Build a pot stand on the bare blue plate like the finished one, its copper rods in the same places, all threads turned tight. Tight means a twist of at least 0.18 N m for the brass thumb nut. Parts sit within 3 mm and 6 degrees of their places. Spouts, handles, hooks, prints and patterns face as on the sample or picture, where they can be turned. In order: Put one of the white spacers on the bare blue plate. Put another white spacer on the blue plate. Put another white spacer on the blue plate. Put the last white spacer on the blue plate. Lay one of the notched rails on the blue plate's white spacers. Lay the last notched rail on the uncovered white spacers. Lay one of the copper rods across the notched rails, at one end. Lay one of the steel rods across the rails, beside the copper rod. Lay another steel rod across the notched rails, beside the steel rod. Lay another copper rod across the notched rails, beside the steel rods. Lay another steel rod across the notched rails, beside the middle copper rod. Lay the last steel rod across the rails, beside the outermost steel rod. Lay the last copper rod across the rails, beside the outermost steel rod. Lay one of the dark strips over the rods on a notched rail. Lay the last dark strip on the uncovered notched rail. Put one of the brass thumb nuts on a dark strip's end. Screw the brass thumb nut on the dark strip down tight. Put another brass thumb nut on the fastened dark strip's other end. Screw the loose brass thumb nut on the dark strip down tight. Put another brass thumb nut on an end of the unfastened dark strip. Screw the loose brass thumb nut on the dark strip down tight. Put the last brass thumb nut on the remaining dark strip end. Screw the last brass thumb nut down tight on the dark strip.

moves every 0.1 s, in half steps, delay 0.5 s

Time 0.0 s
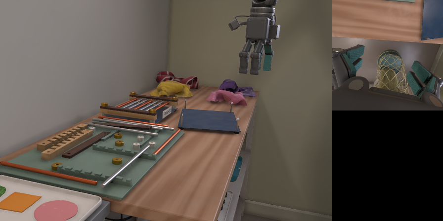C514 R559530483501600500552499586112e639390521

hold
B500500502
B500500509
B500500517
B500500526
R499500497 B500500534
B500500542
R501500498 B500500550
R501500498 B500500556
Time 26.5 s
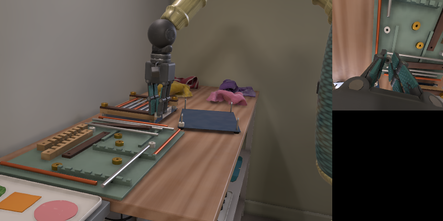C514 R497564509499600500411499545016e573425557

R615500547e603488534
R613500546e606492531
R612502548e608496530
R599506543e597502526
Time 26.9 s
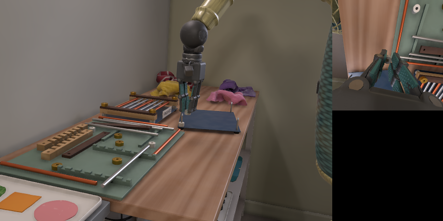C514 R522564520499600500411499545016e593420566

R579510534e575506517
R554512522
R527512512
R512512507
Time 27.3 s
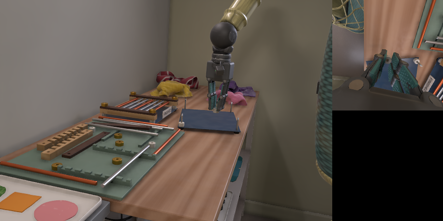C514 R547564531499600500411499545016e617418574

hold
R500504500
hold
hold
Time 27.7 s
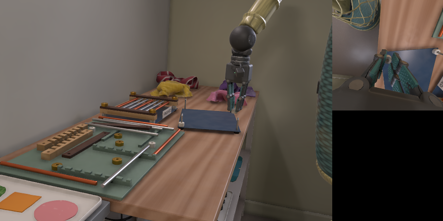C514 R559566536499600500411499545016e629419577

hold
R506500502503500503500
R511500506504500508500
R512500507505500510500
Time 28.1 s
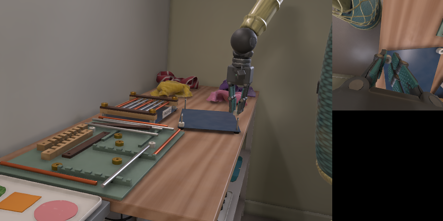C514 R560568537500600500411500545016e629420577

R511500506505500508500
hold
R500500500
hold
hold
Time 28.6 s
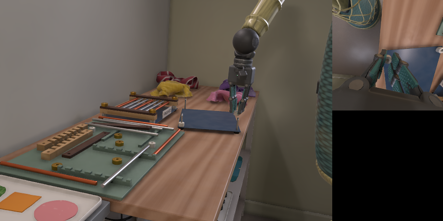C514 R561568538496600502411495545016e632418577

R497498497497500497500
R492496493495500492500
R490496492495500492500
R493498491496500494500
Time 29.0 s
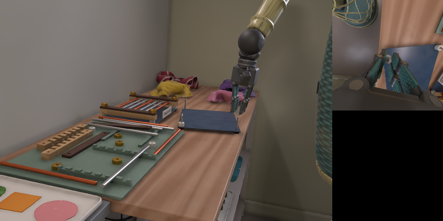C514 R562568538493600504411492545016e632418576

R498498495497500497500
R499498497499500497500
R498500499
hold
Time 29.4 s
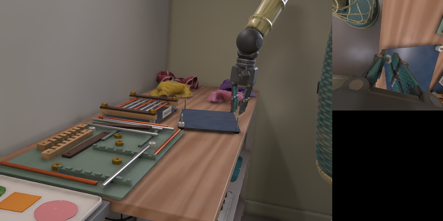C514 R561567538497600501411497545016e630418576

hold
hold
R503500503498500495500
R505502508495500490500
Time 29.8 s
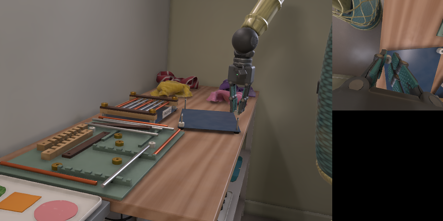C514 R561567537500600500411500545016e629419577

R506504513494500487500
R507506511494500487500
R504508506
R500510500
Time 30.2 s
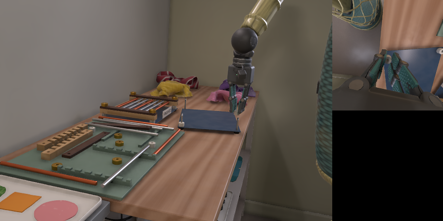C514 R561567537500600500411500545016e629419577

R500512500
R500512500
R498514499
R496514499
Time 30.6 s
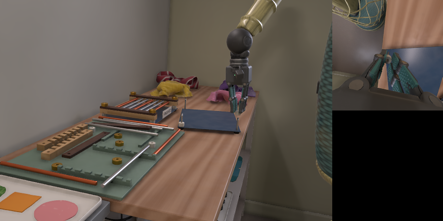C514 R562568539509599495411510545016e629422579

R498510499
R499506502
R502506501504500508500e506500500
R503504499506500513500
